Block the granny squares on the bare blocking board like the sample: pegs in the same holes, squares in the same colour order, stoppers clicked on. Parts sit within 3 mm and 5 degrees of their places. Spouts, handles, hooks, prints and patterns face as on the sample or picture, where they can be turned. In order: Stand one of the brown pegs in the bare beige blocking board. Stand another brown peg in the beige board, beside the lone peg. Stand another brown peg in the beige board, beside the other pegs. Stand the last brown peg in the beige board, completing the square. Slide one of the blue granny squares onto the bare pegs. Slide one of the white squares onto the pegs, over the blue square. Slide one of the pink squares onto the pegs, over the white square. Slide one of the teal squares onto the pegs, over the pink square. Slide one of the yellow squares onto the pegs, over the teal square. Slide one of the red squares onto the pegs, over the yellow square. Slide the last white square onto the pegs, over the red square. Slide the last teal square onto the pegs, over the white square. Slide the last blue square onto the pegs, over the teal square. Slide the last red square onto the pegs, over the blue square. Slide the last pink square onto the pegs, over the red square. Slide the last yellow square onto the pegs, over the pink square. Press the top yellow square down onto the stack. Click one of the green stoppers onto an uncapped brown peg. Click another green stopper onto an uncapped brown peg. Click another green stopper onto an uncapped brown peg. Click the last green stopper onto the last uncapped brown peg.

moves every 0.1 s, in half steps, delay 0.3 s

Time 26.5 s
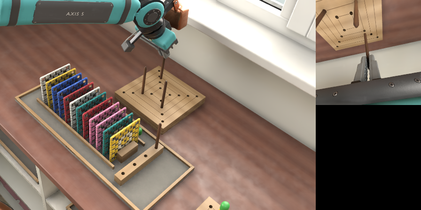C544 R524664473534587537426500567007

R497500497
R497504497
R497508497
R496510498
R496512498
R496512498
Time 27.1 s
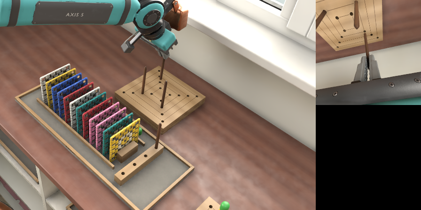C544 R524664473534587537426500567007

R499512499
R499510499
R499510499
R497512500
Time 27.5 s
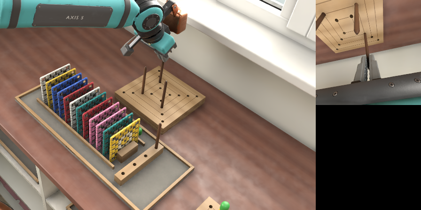C544 R523667473534587537426500567007

R497514500
R497516500
R500518500499500501500
R500520500
